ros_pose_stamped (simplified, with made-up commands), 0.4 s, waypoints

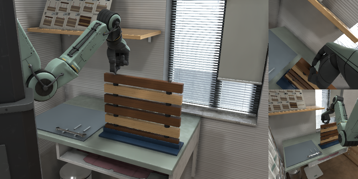R 337 -466 1049, 0 0 -100, 80 -60 0, 1, tips 22 40 129, 25 67 132, 8 54 77, -13 51 69. Base. Camera -745 -152 1342, 89 -33 -31, -34 -94 1
pose: {position: {x: 0.3369, y: -0.4665, z: 1.0492}, orientation: {x: -0.896, y: -0.445, z: 0.000, w: 0.001}}
gripper: {position: 0.0007}
thumb: {thumb_x: 0.0219, thumb_y: 0.0404, thumb_z: 0.1291}
index: {index_x: 0.0247, index_y: 0.0667, index_z: 0.1316}
middle: {middle_x: 0.0083, middle_y: 0.0536, middle_z: 0.0774}
ring: {ring_x: -0.0133, ring_y: 0.0509, ring_z: 0.0691}
base: {forward: 0.0000, left: 0.0000, turn_left: 0.000}

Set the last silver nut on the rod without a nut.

pose: {position: {x: 0.3369, y: -0.4667, z: 1.0451}, orientation: {x: -0.896, y: -0.445, z: 0.000, w: 0.001}}
gripper: {position: 0.0006}
thumb: {thumb_x: 0.0218, thumb_y: 0.0392, thumb_z: 0.1285}
index: {index_x: 0.0252, index_y: 0.0680, index_z: 0.1309}
middle: {middle_x: 0.0083, middle_y: 0.0536, middle_z: 0.0794}
ring: {ring_x: -0.0133, ring_y: 0.0504, ring_z: 0.0706}
base: {forward: 0.0001, left: 0.0000, turn_left: 0.000}
